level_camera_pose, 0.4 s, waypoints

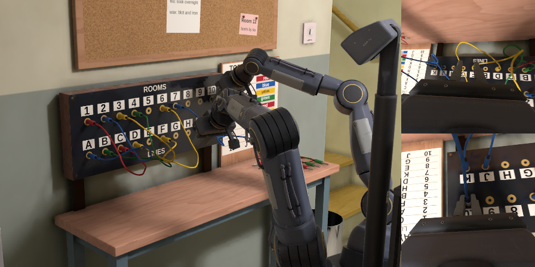R 56 354 1921, -53 65 55, -72 0 -69, 13. L 2 428 1646, -38 65 66, -87 0 -50, 26. Base. Camera 630, 0 24 97, 100 0 0
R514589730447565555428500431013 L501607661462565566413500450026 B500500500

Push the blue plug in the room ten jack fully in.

R512589733447565555429501430000 L501607661461565566414500449026
